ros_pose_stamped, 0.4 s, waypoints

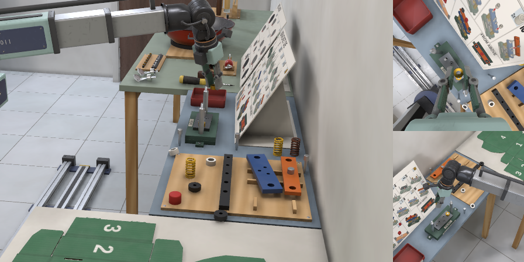R 768 264 964, 20 28 -94, 82 -57 0, 21. Camera 813 -1337 1487, -5 92 -39, 100 7 4
pose: {position: {x: 0.7680, y: 0.2645, z: 0.9636}, orientation: {x: -0.873, y: -0.455, z: -0.154, w: 0.081}}
gripper: {position: 0.0208}

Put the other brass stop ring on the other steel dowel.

pose: {position: {x: 0.7414, y: 0.3139, z: 0.9216}, orientation: {x: -0.856, y: -0.483, z: -0.156, w: 0.091}}
gripper: {position: 0.0098}
